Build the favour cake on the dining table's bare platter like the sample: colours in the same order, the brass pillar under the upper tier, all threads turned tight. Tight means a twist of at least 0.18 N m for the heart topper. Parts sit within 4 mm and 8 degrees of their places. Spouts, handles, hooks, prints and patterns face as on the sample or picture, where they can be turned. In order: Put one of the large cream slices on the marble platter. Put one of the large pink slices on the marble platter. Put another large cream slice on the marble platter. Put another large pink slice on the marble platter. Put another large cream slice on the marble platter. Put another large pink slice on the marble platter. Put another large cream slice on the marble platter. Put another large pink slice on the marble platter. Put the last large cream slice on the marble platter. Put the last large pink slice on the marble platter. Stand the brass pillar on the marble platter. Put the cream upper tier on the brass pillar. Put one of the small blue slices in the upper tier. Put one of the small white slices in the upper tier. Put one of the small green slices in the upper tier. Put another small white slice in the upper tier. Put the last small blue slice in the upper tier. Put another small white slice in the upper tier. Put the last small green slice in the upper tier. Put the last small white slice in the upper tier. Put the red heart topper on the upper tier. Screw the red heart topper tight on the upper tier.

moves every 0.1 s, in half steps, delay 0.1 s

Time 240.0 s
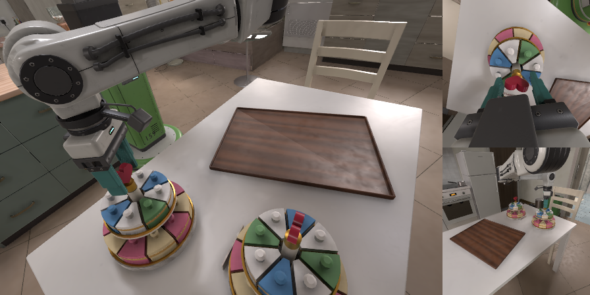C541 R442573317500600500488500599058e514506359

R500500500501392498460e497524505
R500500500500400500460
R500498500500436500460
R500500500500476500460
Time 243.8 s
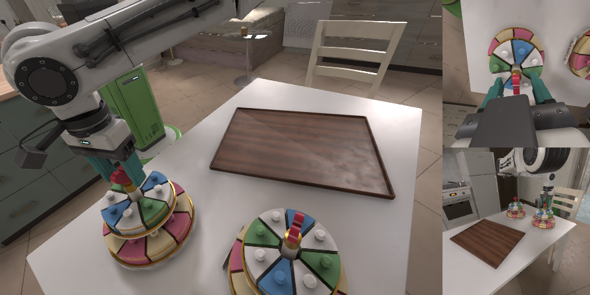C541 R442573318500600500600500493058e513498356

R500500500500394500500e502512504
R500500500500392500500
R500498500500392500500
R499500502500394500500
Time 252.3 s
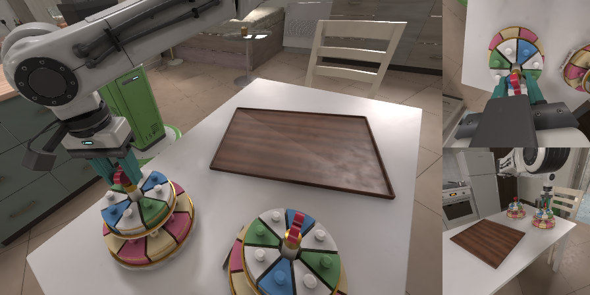C541 R442573317500600500600500493044e513497356

hold
hold
hold
R499498502500456500500
R499498502500414500500e502510504
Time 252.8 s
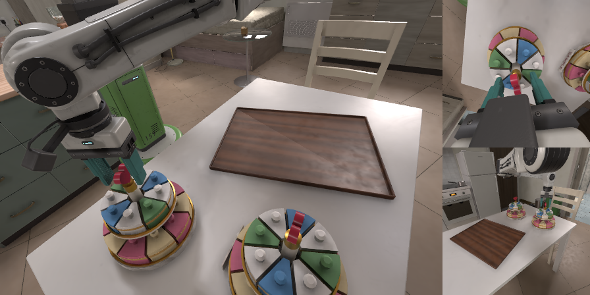C541 R442573317500600500600500497058e513498356

R500500500502394501500
R500500500500394500500e502512504
R502500501500394500500
R500498500500392500500
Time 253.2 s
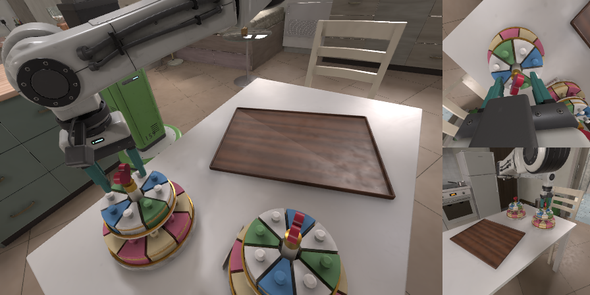C541 R442573318500600500575500566058e513501357

R500500500500392500500e499518504
R500500500500394500500
R499500502500394500500
R500500500500392500500e498522506
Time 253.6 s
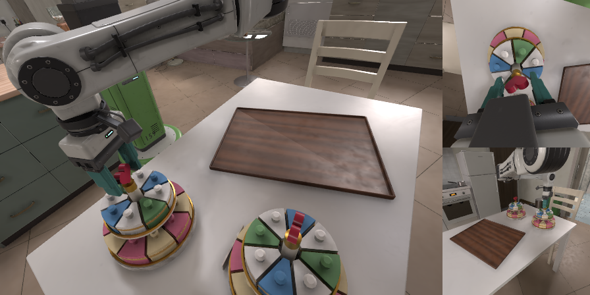C541 R442573317500600500506500600058e514506359

R500500500500392500500
R500498500501392498500
R499500502500394500500e497522505
R500500500500394500460
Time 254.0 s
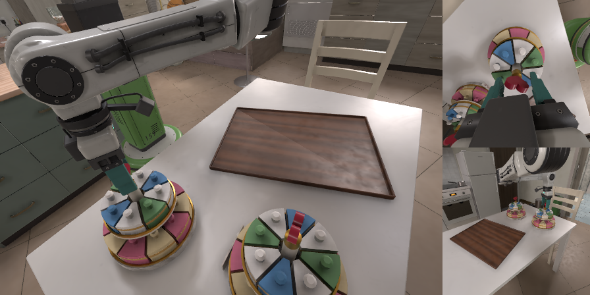C541 R442573318500600500441500581058e513510360

R499500502500394500460
R500498500500400500460e496524507
R500498500500436500460
R500500500500476500460
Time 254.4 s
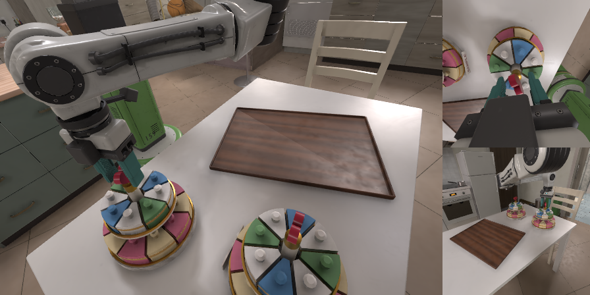C541 R442573318500600500402500517045e512515361

R500500500500496500464
hold
hold
hold
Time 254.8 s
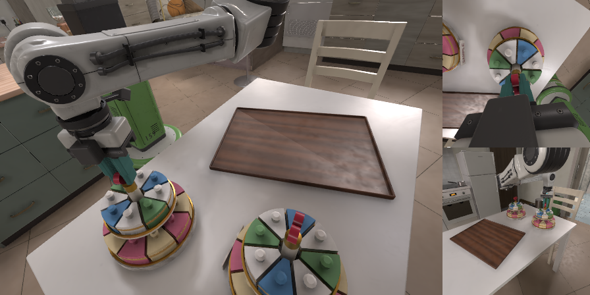C541 R442573318500600500400500506016e512516362

hold
R500500500500534500500
R500500500500562500500
R500500500500558500500
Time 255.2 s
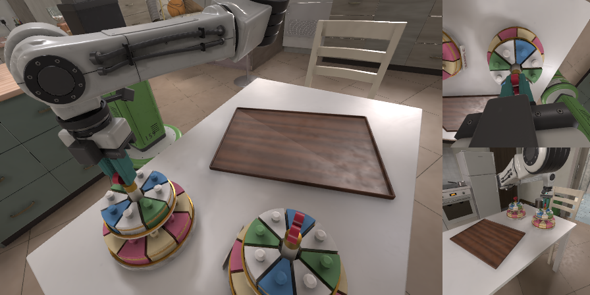C541 R442573318500600500403500522016e512515361

R500500500500540500500e503482495
R500500500500530500500
R500500500500528500500
R500500500500530500500
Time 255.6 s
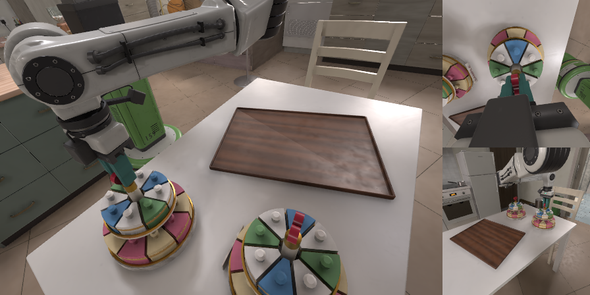C541 R442573318500600500415500552016e513512360

R500500500500528500500
R500500500500518500500
hold
hold
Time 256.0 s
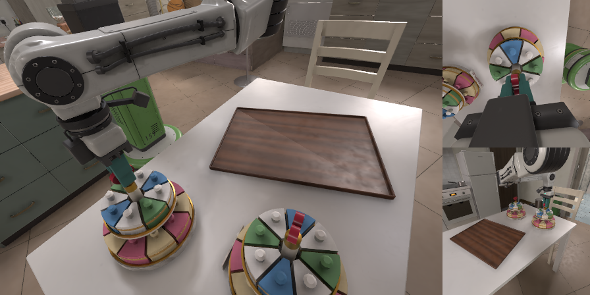C541 R442573318500600500422500562016e513511360

R500500500500502500540
R500500500500502500540
R500498500500502500540
R500498500500502500540
R500500500500500500537
hold
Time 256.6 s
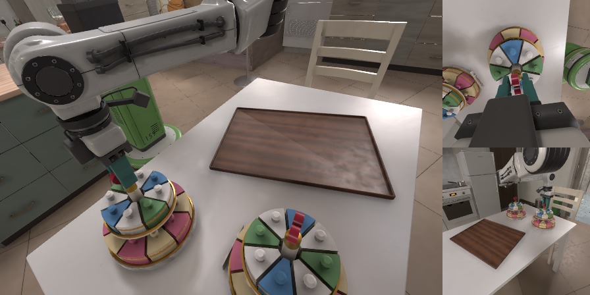C541 R442573318500600500422500563032e513511360

hold
hold
hold
hold
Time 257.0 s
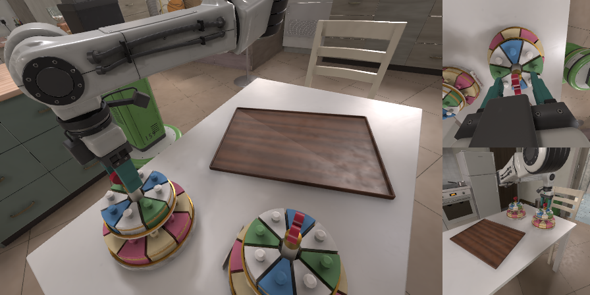C541 R442573318500600500422500563060e513511360

hold
R499498502
hold
R500498500
R500496500
R500488500
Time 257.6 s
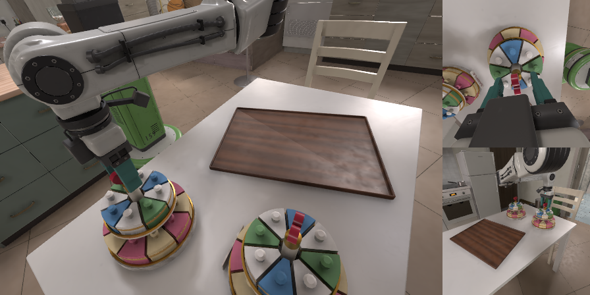C541 R442573318500600500422500563060e513511360

R500476500
R500454500
R501432503
R502414516e509452494
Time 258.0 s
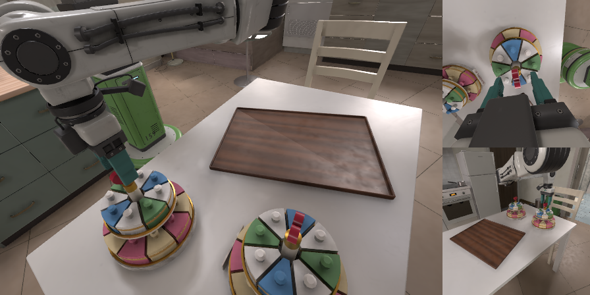C541 R442566318500600500422500562060e513509360

R502408533e514450500
R505420561e523460513
R507440584e528476523
R509460588e532482528
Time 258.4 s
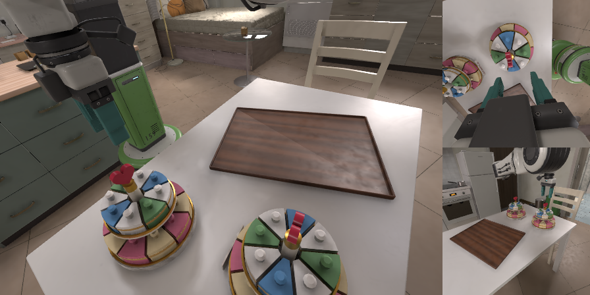C541 R443547330500600500422500563060e519498362

R507474577
R506486557e520486518
R503492535e512482510
R502498518
